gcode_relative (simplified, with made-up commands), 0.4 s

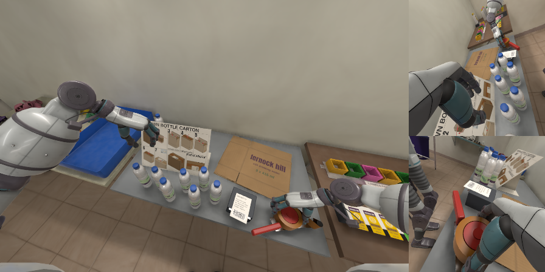R 315 -390 820, -20 8 -98, 39 92 -1, 105, tips 22 -8 153, 34 118 155, 9 117 155. L 509 252 1106, 0 0 -100, -23 97 0, 45, tips 22 -26 153, 33 -90 154, 9 -91 154. Base. Head 0 46. Camera 134 0 1531, 70 0 -72, 0 -100 0

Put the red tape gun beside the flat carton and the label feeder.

T1 G91 G1 X-0.6 Y0.0 Z-20.1 A0.0 B0.0 C0.0 S96.5
T1 M100 (thumb) -0.7 -28.3 -4.1
T1 M100 (index) 1.1 19.0 -1.4
T1 M100 (middle) 0.5 20.5 2.1
T2 G91 G1 X0.0 Y0.0 Z0.0 A0.0 B0.0 C0.0 S44.3
